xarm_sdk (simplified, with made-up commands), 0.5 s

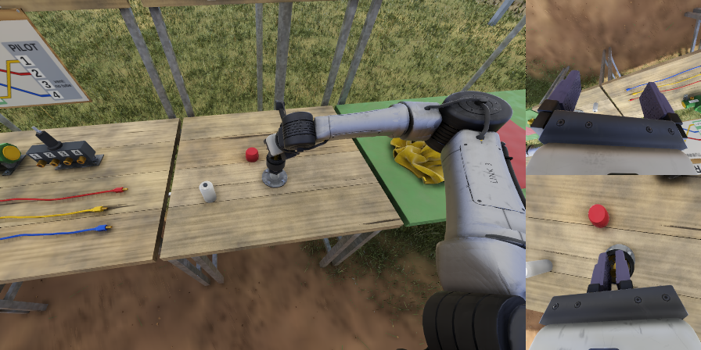R 539 -359 146, 56 -14 -82, -24 -97 0, 11. L 380 441 385, 5 -2 -100, 90 43 4, 94. Base. Head -39 53. Camera 218 -47 590, 47 -38 -79, -63 -78 0
right.set_servo_cartesian([539.4, -359.1, 145.8, -179.9, -34.9, -14.0])
right.set_gripper_position(99)
left.set_servo_cartesian([380.0, 441.3, 385.1, 177.9, 2.3, 115.3])
left.set_gripper_position(850)
base.move(0.0, 0.0, 0.0)
head.move(-39.0, 52.6)

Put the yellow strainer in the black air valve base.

right.set_servo_cartesian([539.4, -359.1, 146.1, -179.9, -34.9, -14.0])
right.set_gripper_position(573)
